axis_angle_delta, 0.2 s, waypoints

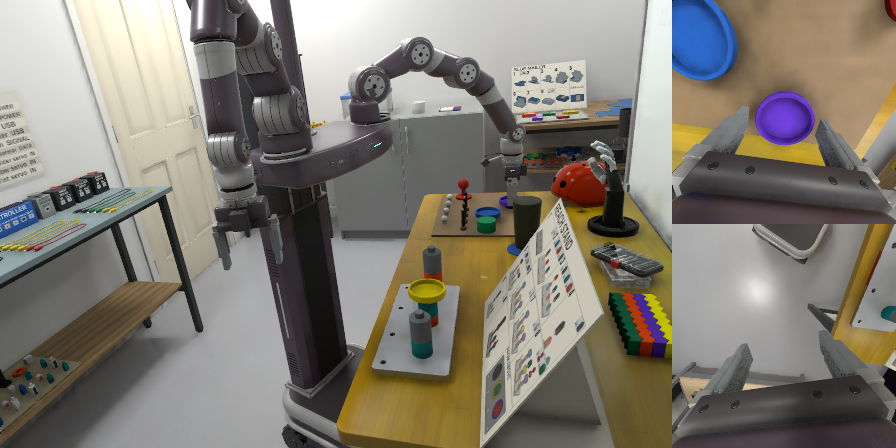R 174 -443 982, 0 -1 -100, 78 62 0, 94. L 356 548 786, 0 0 -100, -34 94 0, 94. Base. Camera 850 -964 1364, -61 70 -37, 79 60 -13

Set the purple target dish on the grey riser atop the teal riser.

right position: 0.0 0.0 0.0; rotation: 1.00 -0.04 0.04 0.1
left position: 0.0 0.0 -1.2; rotation: 0.80 -0.60 0.00 0.2
base: 0.0 0.0 0.0
